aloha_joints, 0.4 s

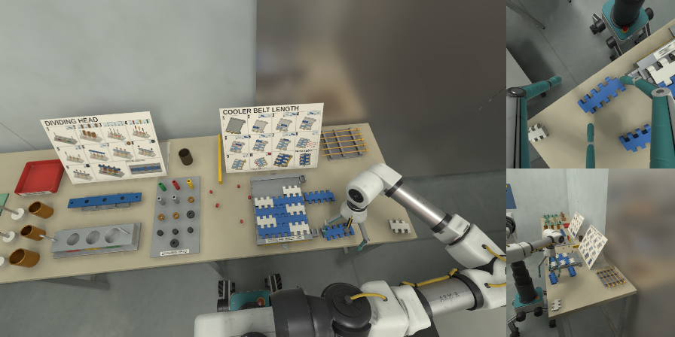R joints 62 90 -64 125 -90 98 -169, 281 -383 66, -18 -8 -98, 89 41 -19, 131, tips 0 -72 199, 63 36 199, -62 36 200. Torso joints 366. Base. Head -6 60. Camera 65 -18 994, 49 -4 -87, -10 -99 -1
[1.085, 1.569, -1.122, 2.187, -1.578, 1.711, -2.948, 0.75, 0.000, -0.072, 0.199, 0.063, 0.036, 0.199, -0.062, 0.036, 0.200, 0.366, 0.000, 0.000, 0.000, -0.100, 1.050]

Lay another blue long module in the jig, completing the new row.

[1.063, 1.608, -1.137, 2.201, -1.593, 1.678, -2.991, 0.75, 0.000, -0.072, 0.199, 0.063, 0.036, 0.199, -0.063, 0.036, 0.200, 0.366, 0.000, 0.000, 0.000, -0.100, 1.050]
